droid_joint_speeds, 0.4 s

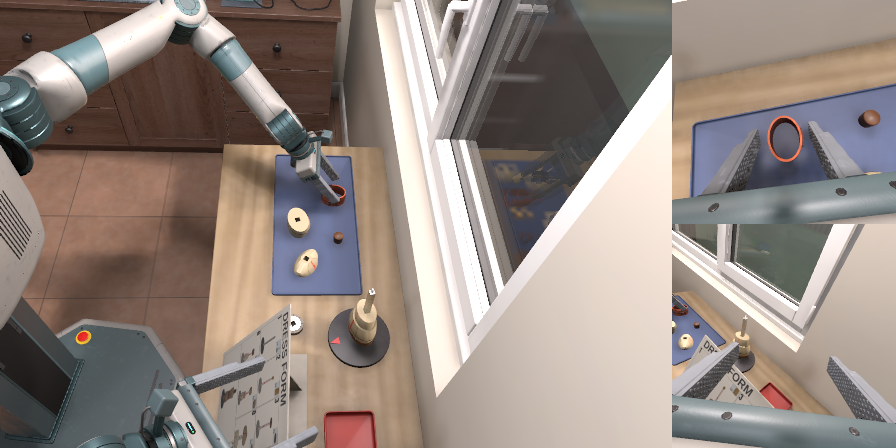R joints 42 39 -12 131 -120 81 4, 629 -190 400, 71 55 -43, 67 -72 17, 128. L joints 91 65 -123 97 -128 35 61, 671 504 58, 53 4 -85, 8 -100 0, 70. Torso joints 722. Base. Camera 666 -423 1189, 2 58 -81, 99 9 8

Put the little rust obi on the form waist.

[0.00, 0.00, 0.00, 0.00, 0.00, 0.00, 0.00, 0.00, -0.12, -0.04, 0.04, -0.07, -0.09, -0.06, 0.07, 0.45, 0.000, 0.000, 0.000, 0.000]
